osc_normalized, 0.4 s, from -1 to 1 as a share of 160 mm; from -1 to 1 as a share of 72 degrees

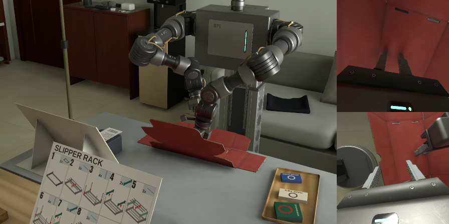R 337 -31 834, 30 37 -88, 94 0 33, 71. L 479 -3 777, 0 -24 -97, -100 0 -1, 30. Base. Camera 2063 701 1684, -82 -43 -39, -47 88 1

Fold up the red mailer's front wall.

[0.185, -0.021, 0.056, 0.134, -0.088, 0.061, 0.35, 0.000, 0.000, 0.000, 0.000, 0.000, 0.000, 0.45, 0.000, 0.000, 0.000]
